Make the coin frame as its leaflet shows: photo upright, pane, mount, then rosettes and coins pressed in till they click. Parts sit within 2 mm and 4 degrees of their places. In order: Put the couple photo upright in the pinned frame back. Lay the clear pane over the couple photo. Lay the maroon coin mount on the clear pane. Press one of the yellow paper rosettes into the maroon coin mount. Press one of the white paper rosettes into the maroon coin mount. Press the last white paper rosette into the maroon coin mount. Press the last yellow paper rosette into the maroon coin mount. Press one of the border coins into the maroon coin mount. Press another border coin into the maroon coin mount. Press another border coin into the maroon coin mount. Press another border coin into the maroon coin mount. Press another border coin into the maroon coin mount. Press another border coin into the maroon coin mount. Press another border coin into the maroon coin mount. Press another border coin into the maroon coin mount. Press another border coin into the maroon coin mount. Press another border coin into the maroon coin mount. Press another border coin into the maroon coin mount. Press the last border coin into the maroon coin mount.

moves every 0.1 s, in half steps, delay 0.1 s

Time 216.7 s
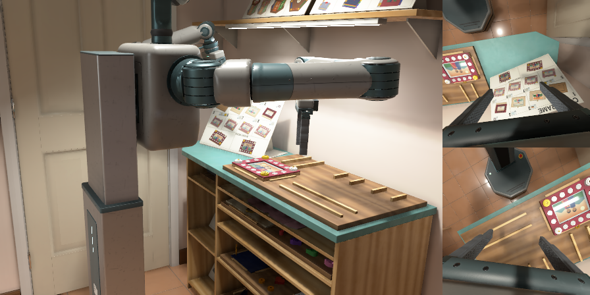C515 R569596592500600500510500599128e596529511 L502562729526596514452500588128e405525727

done
